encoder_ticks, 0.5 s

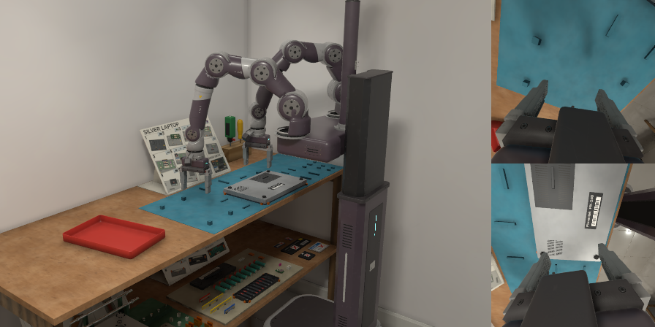R joints -47 20 52 85 0 23 122, 303 70 135, 0 0 -100, -97 -25 0, 94. L joints 27 42 28 96 1 14 -104, 389 359 90, 1 0 -100, -97 -25 -1, 94. Torso joints 808. Base. Camera -928 1764 785, 58 -76 -30, -80 -61 0
1515,2272,2644,3011,2049,2315,3442,94,2359,2526,2367,3139,2057,2202,868,94,808,0,0,2048

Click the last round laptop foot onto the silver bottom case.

1517,2271,2640,3010,2042,2322,3446,94,2359,2526,2367,3139,2055,2201,869,94,808,0,0,2048
